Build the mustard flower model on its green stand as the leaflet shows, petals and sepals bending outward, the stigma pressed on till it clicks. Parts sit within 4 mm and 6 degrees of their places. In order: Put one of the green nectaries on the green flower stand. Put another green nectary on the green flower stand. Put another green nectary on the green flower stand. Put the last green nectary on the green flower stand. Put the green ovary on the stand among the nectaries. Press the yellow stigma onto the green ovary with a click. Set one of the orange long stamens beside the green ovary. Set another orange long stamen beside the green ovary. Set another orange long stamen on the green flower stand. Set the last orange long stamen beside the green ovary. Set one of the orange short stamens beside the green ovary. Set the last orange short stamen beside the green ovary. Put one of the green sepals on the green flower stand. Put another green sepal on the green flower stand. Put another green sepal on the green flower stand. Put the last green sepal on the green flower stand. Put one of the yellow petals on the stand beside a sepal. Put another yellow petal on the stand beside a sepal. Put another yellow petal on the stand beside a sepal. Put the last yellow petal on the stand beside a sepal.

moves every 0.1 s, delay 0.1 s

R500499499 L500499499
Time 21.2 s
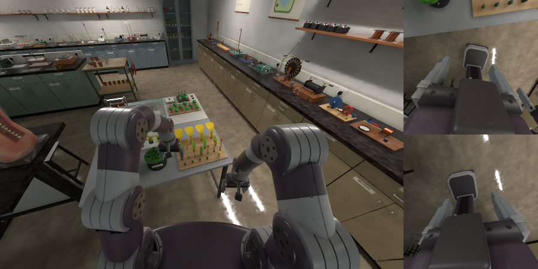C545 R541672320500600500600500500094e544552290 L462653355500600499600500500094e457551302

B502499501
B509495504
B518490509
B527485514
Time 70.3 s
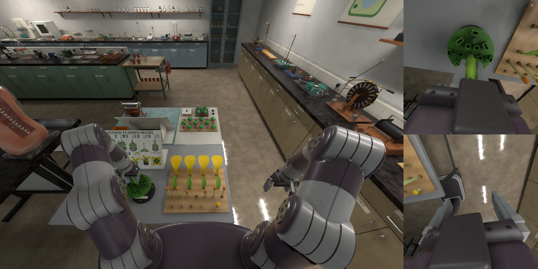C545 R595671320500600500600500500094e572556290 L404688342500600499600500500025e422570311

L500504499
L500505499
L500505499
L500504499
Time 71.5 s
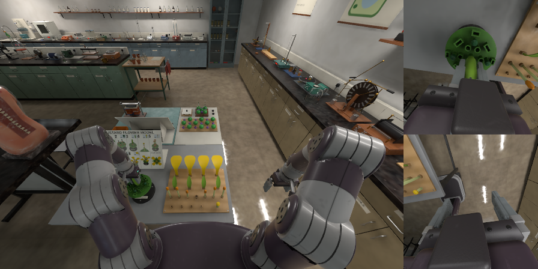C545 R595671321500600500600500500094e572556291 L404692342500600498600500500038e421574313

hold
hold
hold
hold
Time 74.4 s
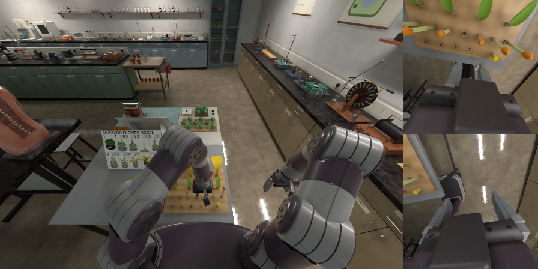C545 R595672321500600500600500500094e572556291 L504691320498600500600502500038e490568302

L547535489
L531533492
L516528495
L506520497500500498500
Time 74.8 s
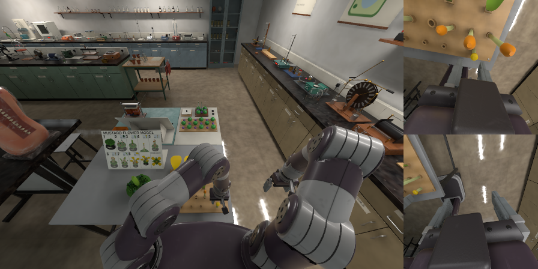C545 R594672321500600500600500500094e571556291 L523707316498600500600502500038e506585301

L501513498
L499506498
hold
hold
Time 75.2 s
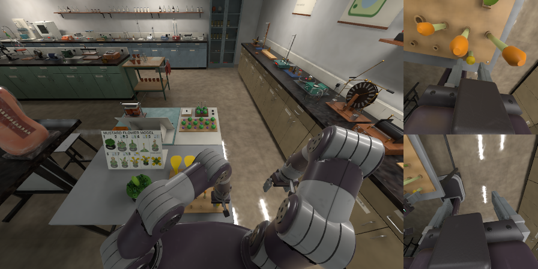C545 R594672321500600500600500500094e572556291 L525712316499600500600501500038e507588302

hold
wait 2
L498500500
hold
hold
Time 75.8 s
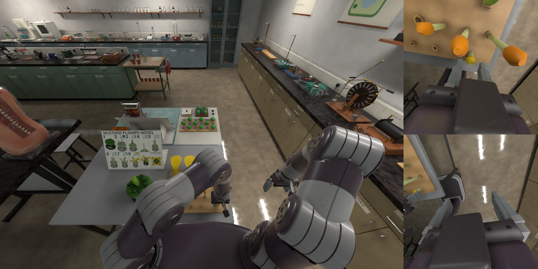C545 R594672321500600500600500500094e572556291 L525712316499600500600501500038e507588302

hold
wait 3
L499507499
L499514499
L499513499
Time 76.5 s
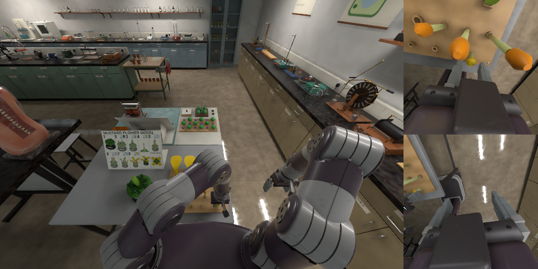C545 R594672321500600500600500500094e572556291 L524714316499600500600501500038e507589302

L499507498
L499503499
hold
L499499499
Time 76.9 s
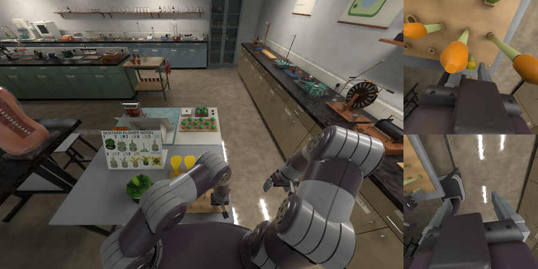C545 R594672321500600500600500500094e572556291 L524717316499600500600501500038e508593303

hold
L499499499500500500480
hold
hold
hold
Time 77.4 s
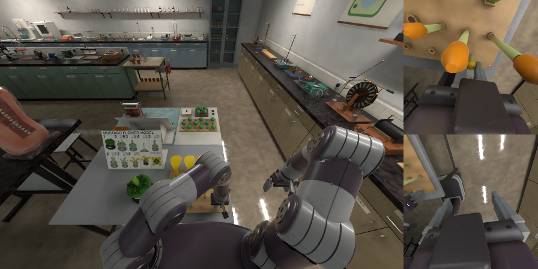C545 R594672321500600500600500500094e572556291 L524717316499600500600501500021e508593303

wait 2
L499497499500500500490
L499494499
L499490499
L499485499
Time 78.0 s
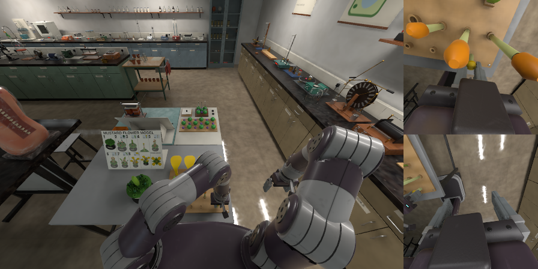C545 R594672321500600500600500500094e572556291 L524716316499600500600501500020e508592303

L496475500
L491466501
L477460504
L462459506
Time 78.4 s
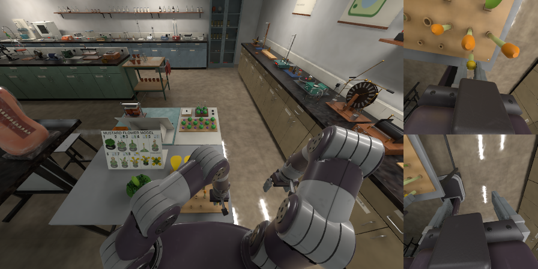C545 R594672321500600500600500500094e571556291 L522704316500600500600500500020e504583301

L450462509
L443465510
L440469510500500501500
L439472511
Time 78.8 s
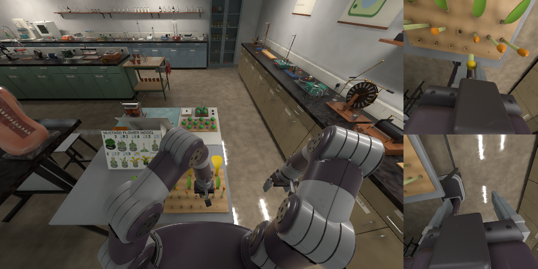C545 R595672321500600500600500500094e572556291 L501688321501600500600499500020e488567302

L438474511
L437476511
L436478512
L435479512
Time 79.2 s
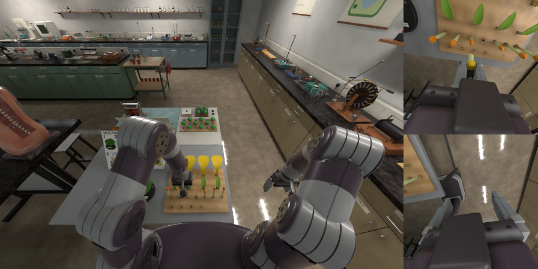C545 R595672321500600500600500500094e572556291 L475677326502600500600498500020e468556301

L435480512
L435481512
L435482512
L434483512
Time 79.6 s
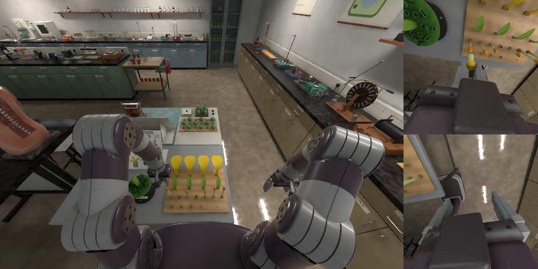C545 R595672321500600500600500500094e572556291 L449669332502600500600498500020e452551298

L434484512
L434486512
L436488511
L441491510
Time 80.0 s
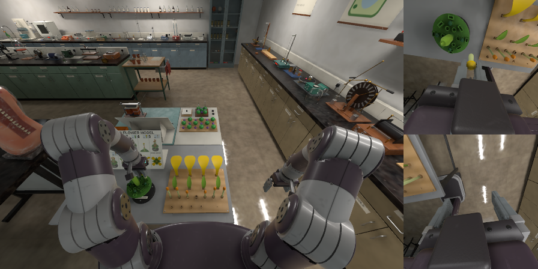C545 R595672321500600500600500500094e572556291 L418662338502600500600498500020e435552297

L454497507
L468504504
L484508502
L495508500
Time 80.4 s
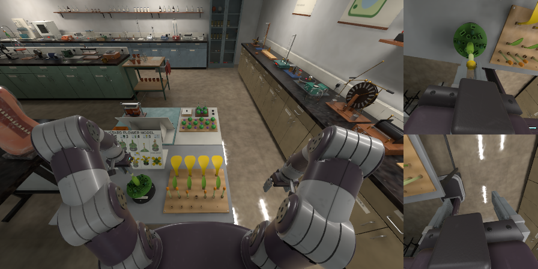C545 R595672321500600500600500500094e573556291 L404663341501600500600499500020e429555299

L500505499
hold
hold
hold
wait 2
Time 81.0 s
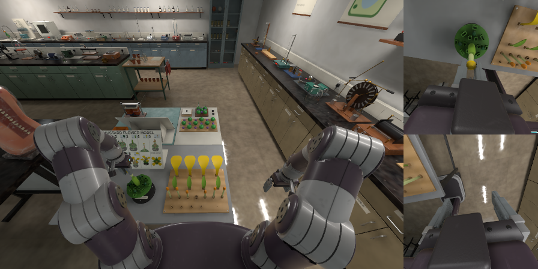C545 R595672320500600500600500500094e572556291 L404665341500600500600500500020e428556300

hold
hold
L501499499
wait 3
L500500499
L501501498
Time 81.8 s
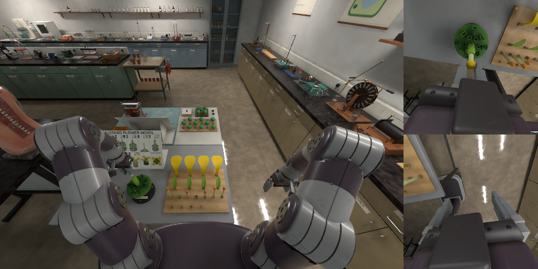C545 R595672320500600500600500500094e572556291 L404665341500600500600500500020e428556300

L502503497
L501504498
L500504499
L500504499
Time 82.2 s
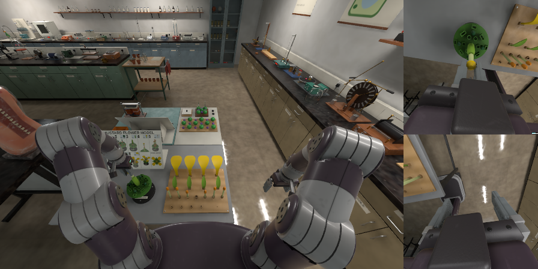C545 R595672321500600500600500500094e572556291 L404666341500600500600500500020e428557300

L500504499
L500504499
L500504499
L500505499
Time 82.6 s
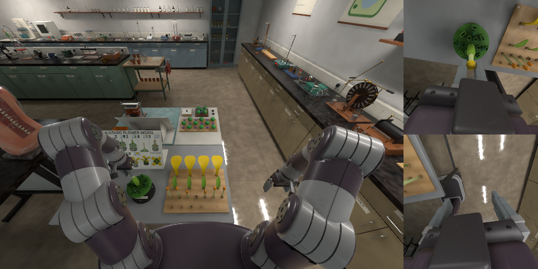C545 R595672320500600500600500500094e572556291 L404669341500600500600500500020e427558301

L500506498
L500508498
L500509498
hold
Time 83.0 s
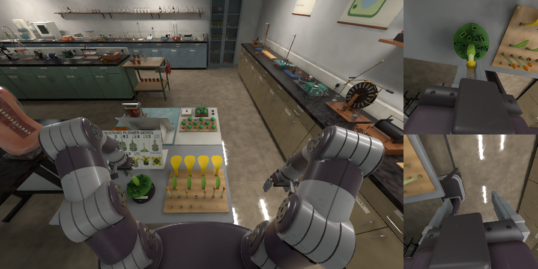C545 R595672321500600500600500500094e572556292 L404669341500600501600500500020e426558302

hold
L500505499
L500503499499500500512
L500502499
hold
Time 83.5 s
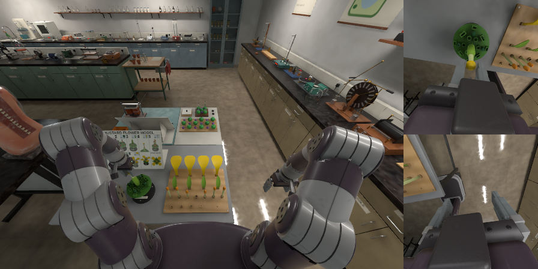C545 R595672321500600500600500500094e572556291 L404669341500600500600500500032e427558302

hold
hold
hold
hold
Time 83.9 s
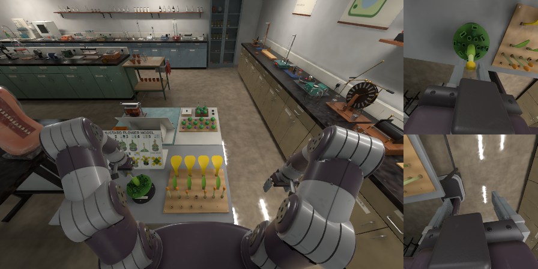C545 R595672320500600500600500500094e572556291 L404670340500600500600500500032e427558302

hold
L500490499
L502481498500501500500
L510481496500503500500
L522486494500507500500
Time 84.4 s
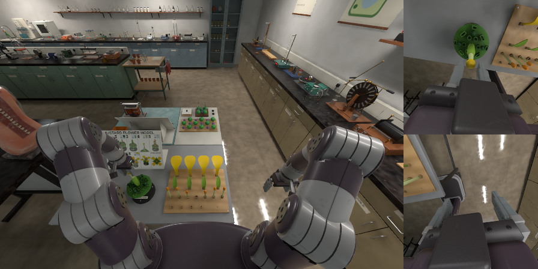C545 R595672320500600500600500500094e573556291 L405666340500600500600500499032e428556300

L537494492500517500500
L549501490500527499500
L556508488500535499500
L557514488500539499500
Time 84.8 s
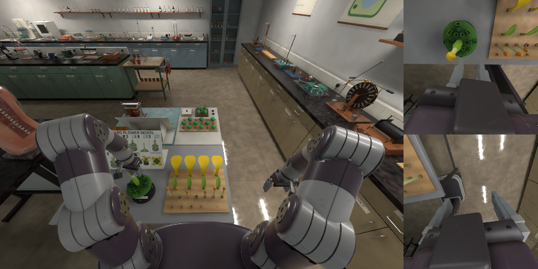C545 R595672321500600500600500500094e572556291 L419663338500600500597501476032e437552297

L554522488499540499500
L550529489499539499500
L540536490500532499500
L528539492500524499500
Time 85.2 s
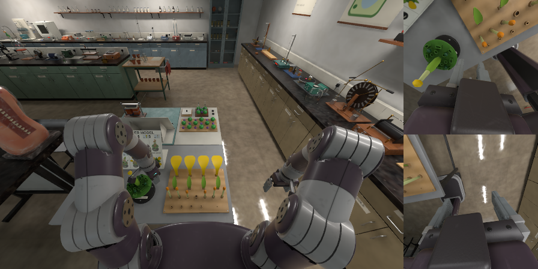C545 R595672321500600500600500500094e572556291 L442672333499600499568500427032e447553300

L516535495500513499500
L506528498e502520522
L501519499e499514516
L500511499501500499500
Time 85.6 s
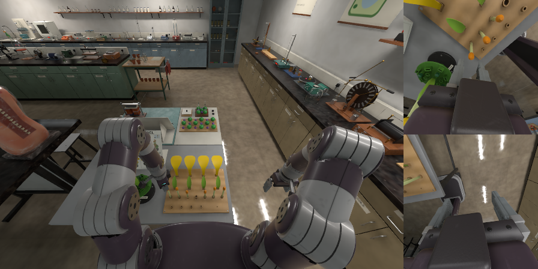C545 R595672321500600500600500500094e572556291 L450687331500600499550499413032e451563310

L500505498
hold
hold
hold
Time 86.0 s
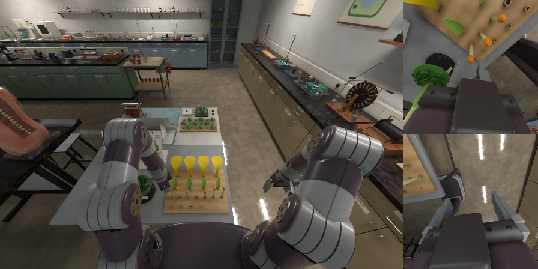C545 R595672320500600500600500500094e572556291 L450691331500600499550499413032e450566312

L499500500
hold
hold
hold
L499510499
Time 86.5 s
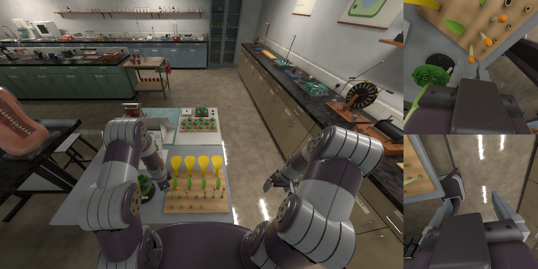C545 R595672320500600500600500500094e572556291 L450691331500600499550499413032e450566312

L499520499
L499518499
L499510499
L499504499
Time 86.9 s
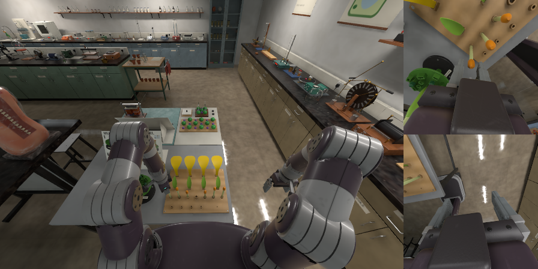C545 R595672320500600500600500500094e573556291 L450697331500600499550499413032e450572316

L500501498
hold
hold
hold
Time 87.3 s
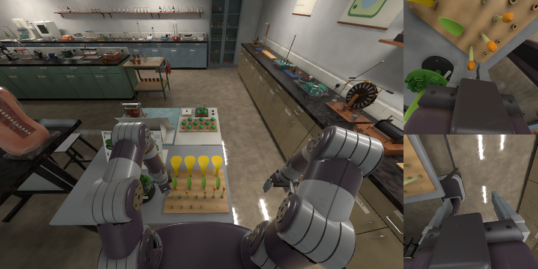C545 R595672320500600500600500500094e572556291 L450698331500600499550499413032e450572317

L499499500500500500479
hold
hold
hold
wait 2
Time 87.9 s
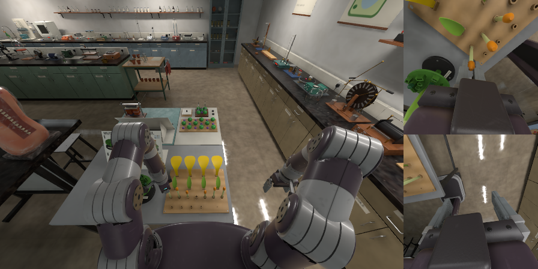C545 R595672320500600500600500500094e572556291 L450698331500600499550499413015e450572317

L500497499500500500490
L500494499
L500491499
L499487499
L498476500500502500500
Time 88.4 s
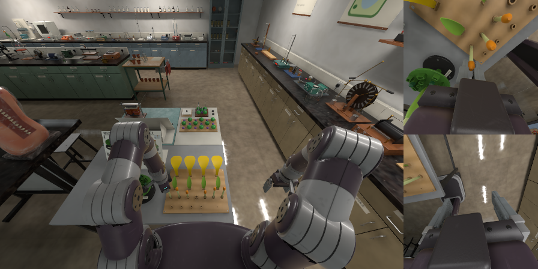C545 R595672320500600500600500500094e572556291 L450695331500600499550499413015e450569314

L495466502500504500500
L484460507500512500500
L471459514500521500500
L459464522500529500500
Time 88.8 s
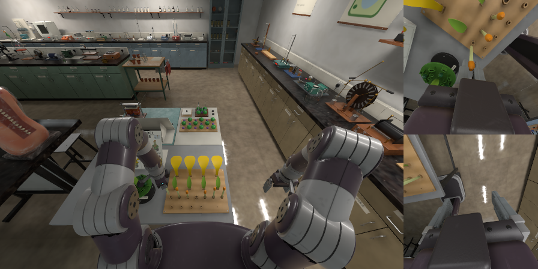C545 R595672320500600500600500500094e572556291 L447683333500600500542500409015e448560308

L451470527500534501500
L446477528500537501500
L443481528500538501500
L442486526500536501500
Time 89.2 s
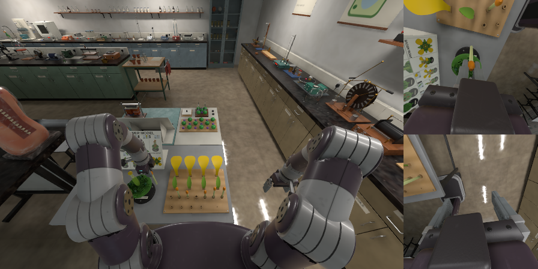C545 R595672321500600500600500500094e573557291 L428670344501600500496500400015e439556304

L443490522501532501500
L450496513501523501500
L461501504501515501500
L478506494
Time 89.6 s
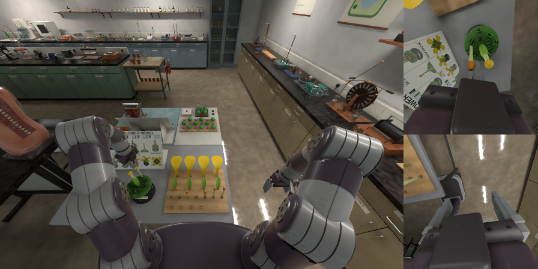C545 R595672320500600500600500500094e573556291 L405666353502600499453500412014e428562307

L493509488
L500510489
L501509495500501501500
hold
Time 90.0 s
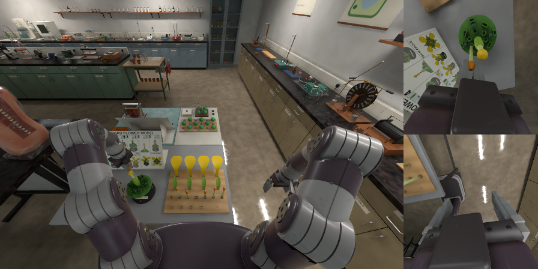C545 R595672320500600500600500500094e573556291 L400670350501600500447500415014e424564307

L500501500
hold
hold
hold
hold
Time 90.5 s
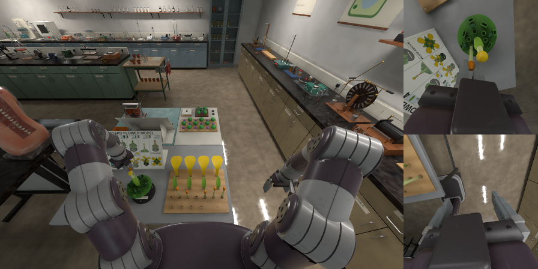C545 R595672320500600500600500500094e573556291 L400671350500600500447500415014e424564307

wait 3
L500500499
L500501499
L501502498
L501504498500499499500
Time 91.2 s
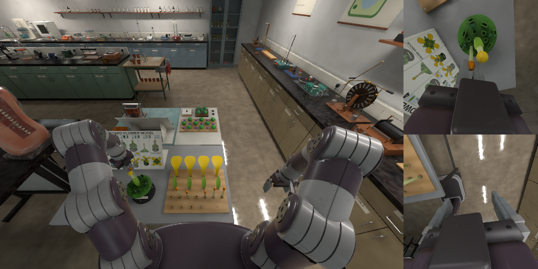C545 R595672320500600500600500500094e573556291 L400672350500600500447500415014e424564307

L500505499
L500505499500500500500
L500504499
L500504499
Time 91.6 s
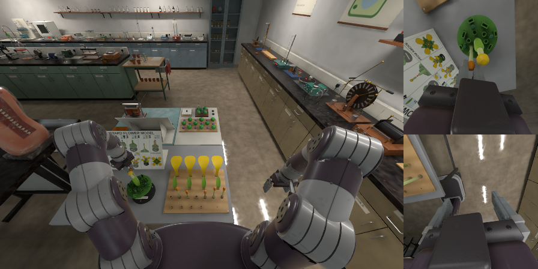C545 R595672320500600500600500500094e573556291 L400674350501600499447500415014e423566308

L500504499
L500505499
L500504499
hold
